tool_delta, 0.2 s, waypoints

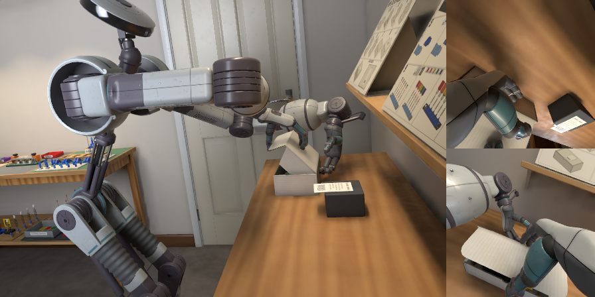R 201 336 1353, 12 97 22, 96 -5 -28, 103, tips 22 -8 153, 30 113 154, 6 118 153. L 337 400 1307, -54 18 -82, 5 -97 -24, 69, tips 21 -13 153, 30 -102 155, 6 -102 155. Base. Camera 495, -3 23 97, 99 13 0

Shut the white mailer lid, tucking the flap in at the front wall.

R500500500500500500499t500502500i500500500m500500500 L500500500500500500501t500500500i500500500 B500500500
